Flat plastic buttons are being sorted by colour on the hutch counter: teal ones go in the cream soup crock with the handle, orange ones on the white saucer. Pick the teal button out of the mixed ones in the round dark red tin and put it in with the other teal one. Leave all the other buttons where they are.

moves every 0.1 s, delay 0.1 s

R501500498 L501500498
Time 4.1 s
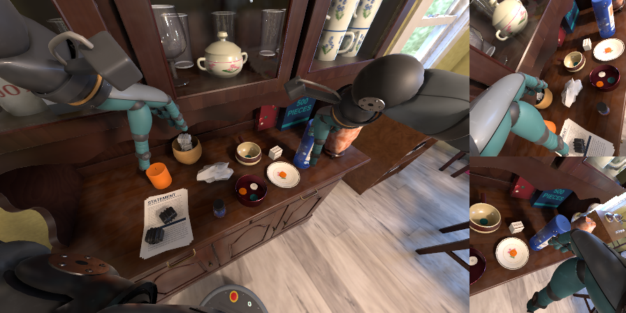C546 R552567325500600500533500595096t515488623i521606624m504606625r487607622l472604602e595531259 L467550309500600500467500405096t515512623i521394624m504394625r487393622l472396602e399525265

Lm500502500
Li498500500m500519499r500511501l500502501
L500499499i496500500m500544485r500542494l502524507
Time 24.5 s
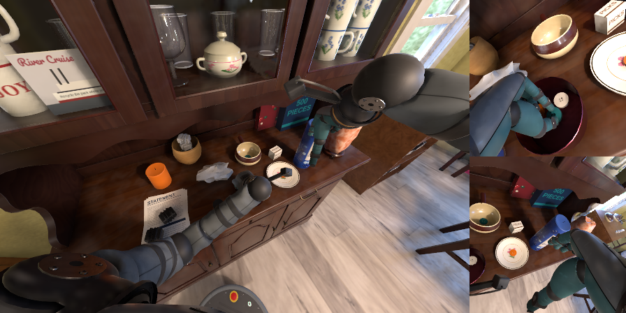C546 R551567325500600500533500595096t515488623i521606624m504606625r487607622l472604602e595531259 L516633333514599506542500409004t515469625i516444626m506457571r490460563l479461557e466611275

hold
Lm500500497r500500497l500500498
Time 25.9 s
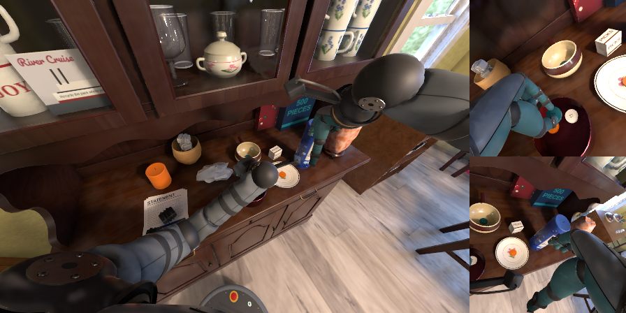C546 R551567325500600500532500595096t515488623i521606624m504606625r487607622l472604602e595531259 L516616340506599516535513407005t515469625i516443626m507455564r490458558l479459552e468605285

L501500545510507505500
L501501546509506503500
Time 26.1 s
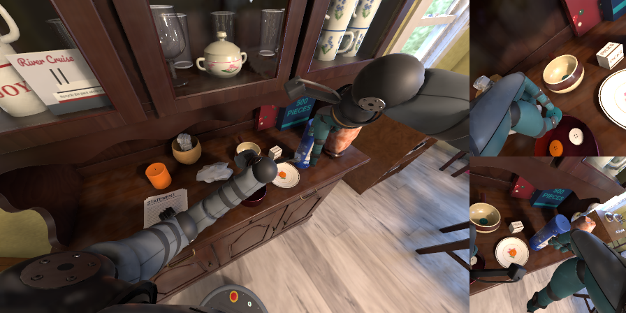C546 R551567325500600500532500595096t515488623i521606624m504606625r487607622l472604602e595531259 L516616350502597523529521407005t515469625i516443626m507455564r490458558l479459552e467602288

L500502546508505503500
L500502544508504503500
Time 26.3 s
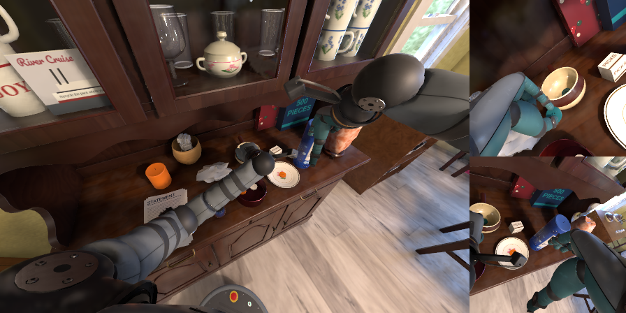C546 R551567325500600500532500595096t515488623i521606624m504606625r487607622l472604602e595531259 L516616363500595530524529407005t515469625i516443626m507455564r490458558l479459552e467599291

L500502537507503502500
L500501530506503501500
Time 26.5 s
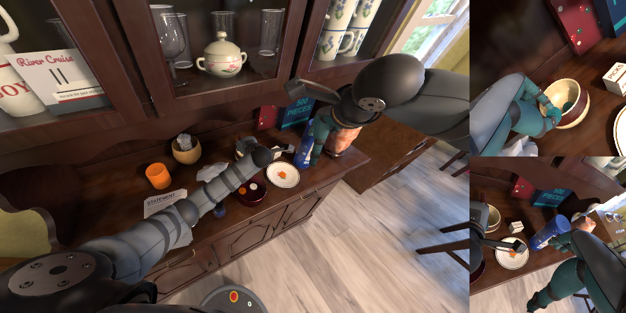C546 R551567325500600500532500595096t515488623i521606624m504606625r487607622l472604602e595531259 L516617371499594534521533408005t515469625i516443626m507455564r490458558l479459552e468597294

L501500522504503501500
L500500515503502501500
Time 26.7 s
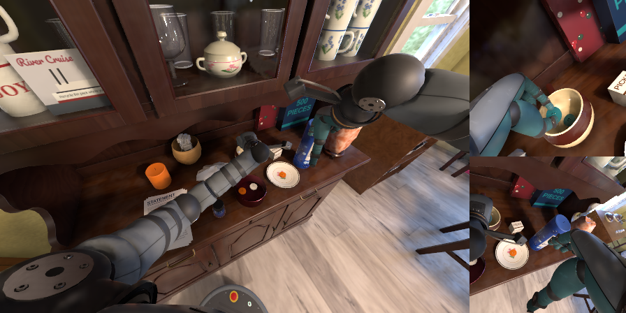C546 R551567325500600500532500595096t515488623i521606624m504606625r487607622l472604602e595530259 L516617377498593537519537409005t515469625i516443626m507455564r490458558l479459552e469595296

L500500507
hold
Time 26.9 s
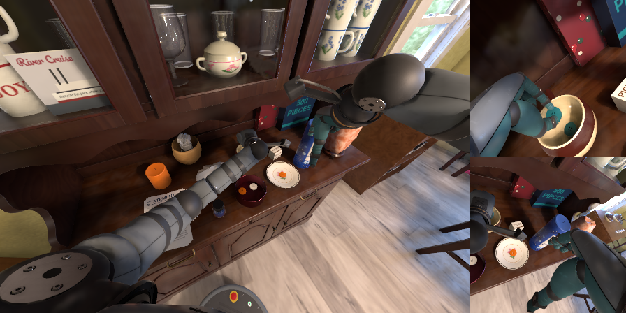C546 R551567325500600500533500595096t515488623i521606624m504606625r487607622l472604602e595530259 L516617380498592539517538409005t515469625i516443626m507455564r490458558l479459552e469594296

hold
hold
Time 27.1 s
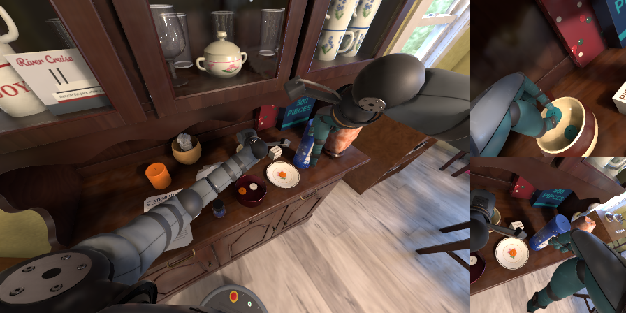C546 R551567325500600500532500595096t515488623i521606624m504606625r487607622l472604602e595530259 L517617380498592539517539409005t515469625i516443626m507455564r490458558l479459552e469594296

L500507500499500499500
L501513502496500499500
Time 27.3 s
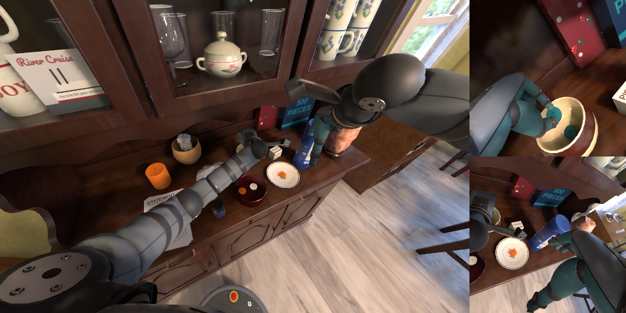C546 R551567325500600500532500595096t515488623i521606624m504606625r487607622l472604602e595530259 L517618380499592538518538409005t515469625i516443626m507455564r490458558l479459552e469594296

L501517503492500499500
L501518504489500498500
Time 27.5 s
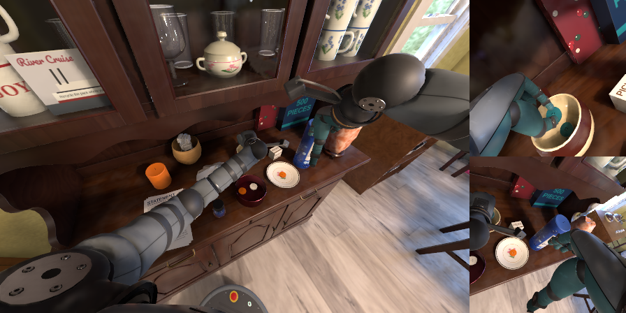C546 R551567325500600500533500595096t515488623i521606624m504606625r487607622l472604602e595530259 L517622381499595533518532407005t515469625i516443626m507455564r490458558l479459552e471593297

L500518503487500497500
L499516501487500497500
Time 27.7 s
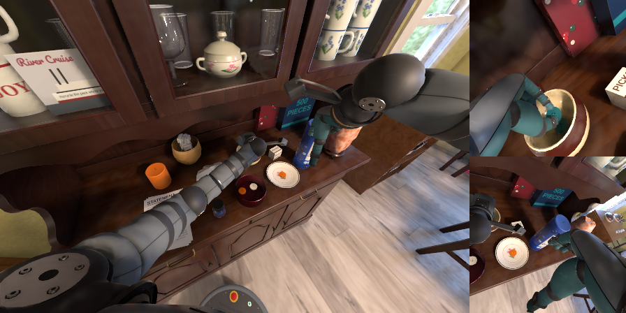C546 R551567325500600500533500595096t515488623i521606624m504606625r487607622l472604602e595530259 L517627382501597523518522404005t515469625i516443626m507455564r490458558l479459552e473591298

L499512501489500498500
L499508499491500498500
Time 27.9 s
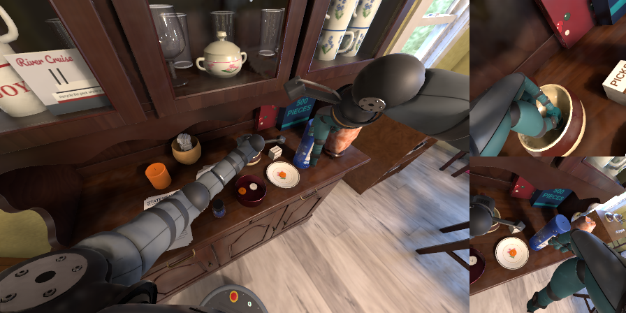C546 R551567325500600500532500595096t515488623i521606624m504606625r487607622l472604602e595530259 L517630382503599514519513403005t515469625i516443626m507455564r490458558l479459552e475588299

L499505498494500499500
L499503499
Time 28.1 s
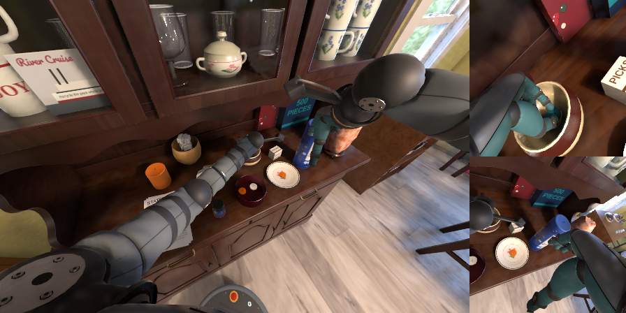C546 R551567325500600500532500595096t515488623i521606624m504606625r487607622l472604602e595530259 L517631382504600509519508402005t515469625i516443626m507455564r490458558l479459552e476587300

L499501499
L499499498500500499500
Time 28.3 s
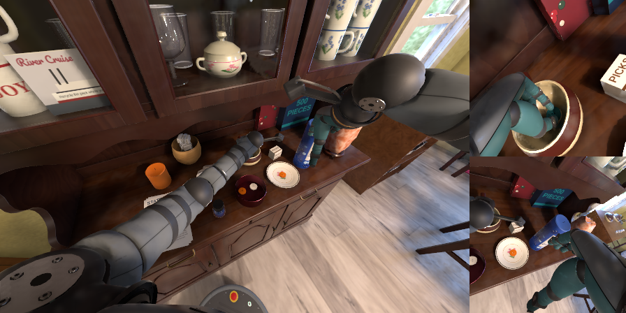C546 R551567325500600500532500595096t515488623i521606624m504606625r487607622l472604602e595530259 L518632382504600509519508402005t515469625i516443626m507455564r490458558l479459552e477586300

hold
L498500499500500500500
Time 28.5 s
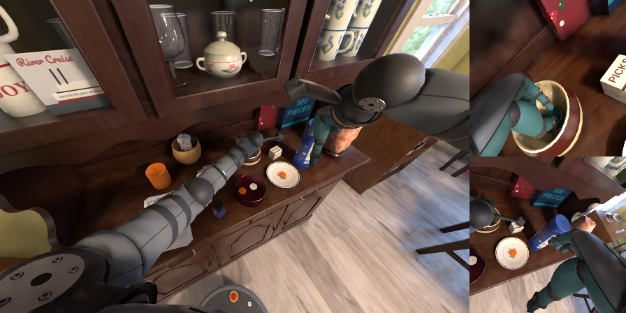C546 R551567325500600500532500595096t515488623i521606624m504606625r487607622l472604602e595530259 L518632382505600508519507402005t515469625i516443626m507455564r490458558l479459552e477587300

hold
L499499498
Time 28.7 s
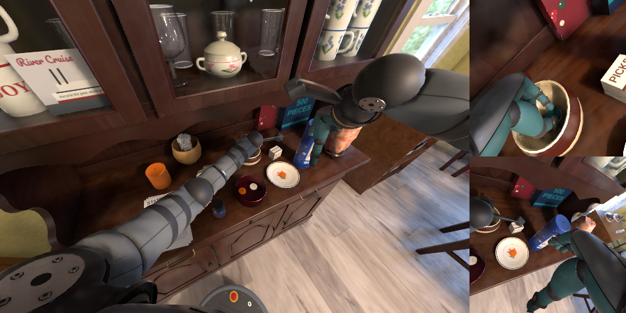C546 R551567325500600500532500595096t515488623i521606624m504606625r487607622l472604602e595530259 L517632382504600508519508402005t515469625i516443626m507455564r490458558l479459552e477586300

hold
Lt501491498r500499499
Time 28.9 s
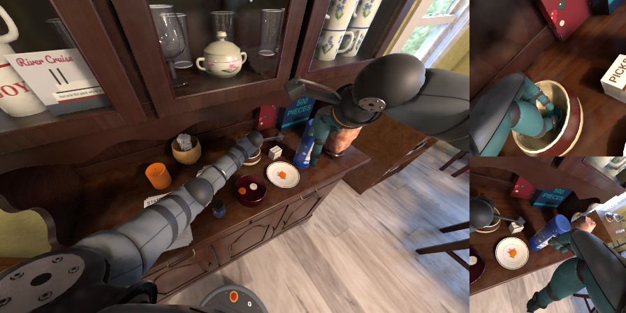C546 R551567325500600500532500595096t515488623i521606624m504606625r487607622l472604602e595530259 L517632382504600508519508402005t515469625i516443626m507455564r490458558l479459552e477587300

Lt501494498i501505498m500500502r500500501l500500501
Lt500499499i499497499r500501505l501502503
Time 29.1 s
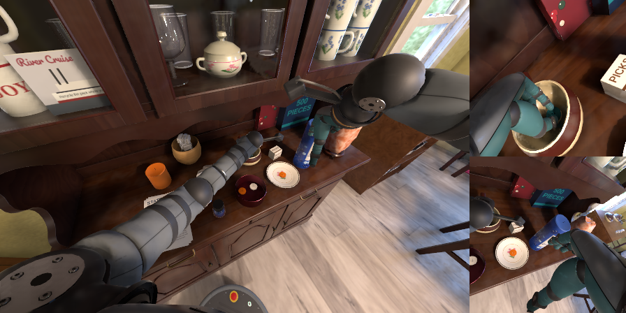C546 R551567325500600500533500595096t515488623i521606624m504606625r487607622l472604602e595530259 L517632382504600508519508402005t515469625i516443626m507455565r490458558l479459552e477587300

Lt500503499i499491499m500501505r500501504l500500504
Lt500504500i498491500r500503504l500501503
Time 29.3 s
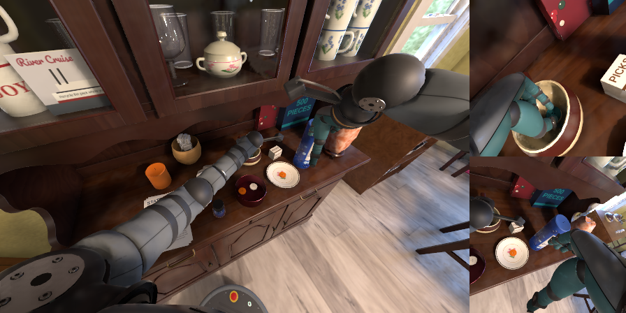C546 R551567325500600500532500595096t515488623i521606624m504606625r487607622l472604602e595530259 L517632382504600508519508402008t515470624i516439625m507456568r490459562l479460556e477587300

Li499492500r500502503l500500502
Li499497500m500500502r500501503l500500502
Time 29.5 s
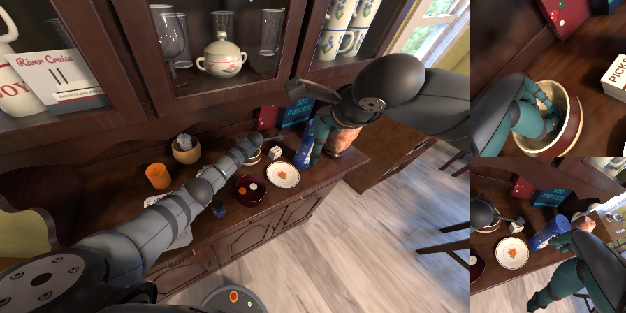C546 R551567325500600500532500595096t515488623i521606624m504606625r487607622l472604602e595530259 L517632382504600508519508402012t515472624i515434625m507456569r490461563l478461556e477587300

Li500499500m500500502l500500502
L499498498
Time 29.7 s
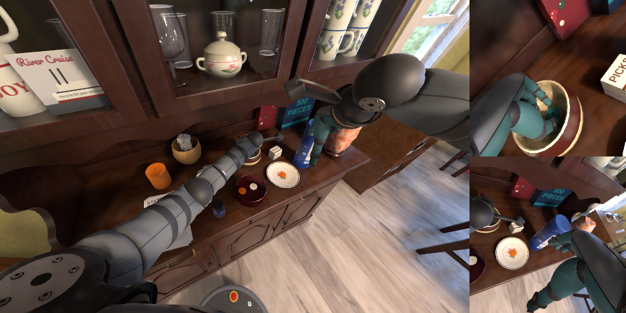C546 R551567325500600500532500595096t515488623i521606624m504606625r487607622l472604602e595530259 L517632382504600508519508402013t515473624i515433625m507456571r490460565l478460558e477587300

L499493498504500501500m499500502r500499501l501500501
L499488497508500502500i500501500m499500502l501500501
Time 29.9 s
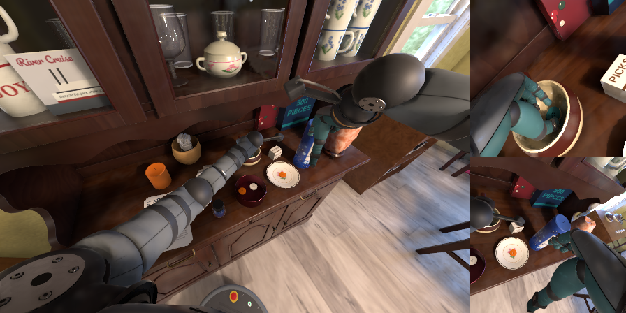C546 R551567325500600500532500595096t515488623i521606624m504606625r487607622l472604602e595530259 L517631382504599511519510402013t515473624i515433625m507457571r490460565l478460558e476587300

L499485496511500502500m500500502e491507498
L499483496513500503500m500500502
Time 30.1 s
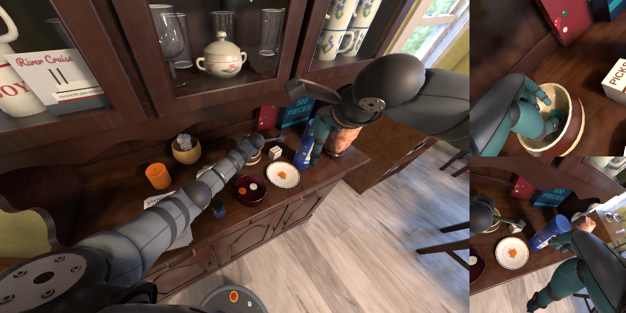C546 R551567325500600500534500594096t515488623i521606624m504606625r487607622l472604602e594530258 L518627382502598519517518403013t515473624i515433625m506457573r490460566l479460559e473590300

L498482495513500503500
L498481493512500502500
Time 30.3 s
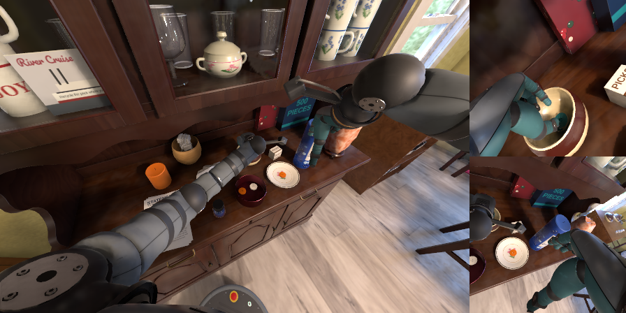C546 R551567325500600500532500595096t515488623i521606624m504606625r487607622l472604602e595530259 L517623381500596529518528406013t515473624i515434625m506457574r490460566l479460559e471592298

L500483488510500501500
L503486481507500501500
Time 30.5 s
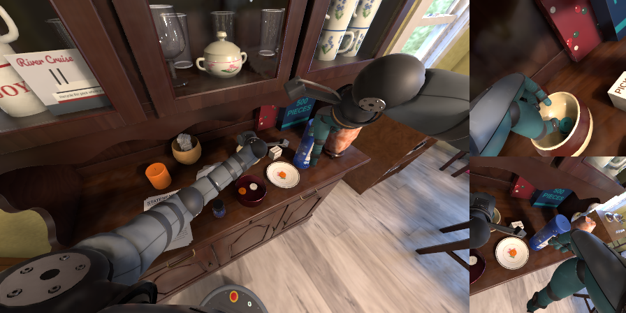C546 R551567325500600500532500595096t515488623i521606624m504606625r487607622l472604602e595530259 L517619378499593538518537409013t515473624i515434625m506457574r490460566l479460559e469594296

L507489473
L510492466
